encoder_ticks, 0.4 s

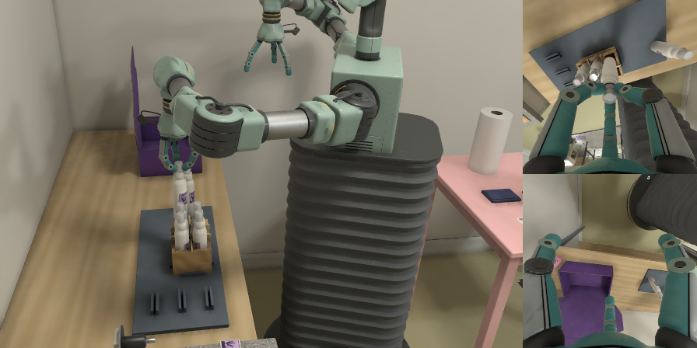R joints 115 70 -85 124 -119 138 96, 343 -342 369, 0 0 -100, 0 100 0, 142, tips 0 -82 147, 71 41 147, -71 41 147. L joints 101 50 -91 110 -120 116 -38, 463 253 276, 0 0 -100, 52 -86 0, 15, tips 0 15 146, 13 -8 146, -14 -8 146. Torso joints 416. Base. Camera 32 1379 905, 16 -86 -48, -98 -20 3
3359,2842,1079,3459,697,3623,3137,142,0,-82,147,71,41,147,-71,41,147,3197,2618,1009,3297,685,3364,1621,15,0,15,146,13,-8,146,-14,-8,146,416,0,0,2048

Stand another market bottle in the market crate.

3359,2842,1079,3459,697,3623,3137,142,0,-82,147,71,41,147,-71,41,147,3177,2612,1004,3286,682,3351,1622,1,0,1,139,-6,3,135,4,2,135,416,0,0,2048
